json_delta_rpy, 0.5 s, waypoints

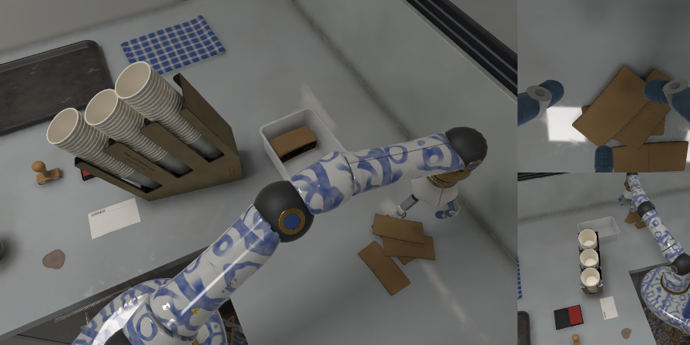R 570 -420 94, 10 -8 -99, -96 -29 -7, 76, tips 0 -46 146, 40 23 147, -40 23 147. Base. Camera 114 -208 831, 48 20 -86, 35 -94 -3

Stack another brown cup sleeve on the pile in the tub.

{"arm": {"position": {"x": -5.5, "y": -16.0, "z": -12.7}, "rotation": {"roll": 0.1, "pitch": -0.8, "yaw": -9.7}, "grip": 0.53, "thumb": {"thumb_x": 0.0, "thumb_y": -0.2, "thumb_z": 0.0}, "index": {"index_x": -0.3, "index_y": -0.1, "index_z": 0.0}, "middle": {"middle_x": -0.1, "middle_y": -0.3, "middle_z": -0.8}}}
